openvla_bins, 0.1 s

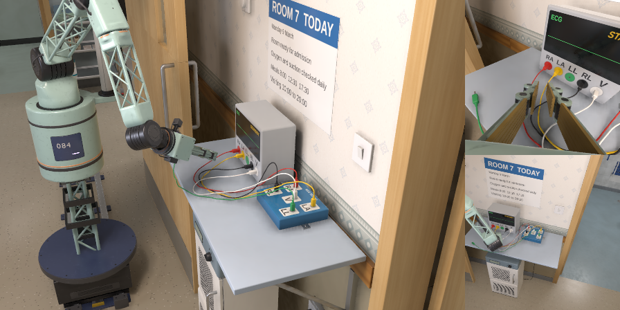R -87 -2 1753, 55 17 81, 77 26 -58, 21. Camera 883, -2 -89 -46

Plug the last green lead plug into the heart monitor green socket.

113 125 137 130 113 120 30
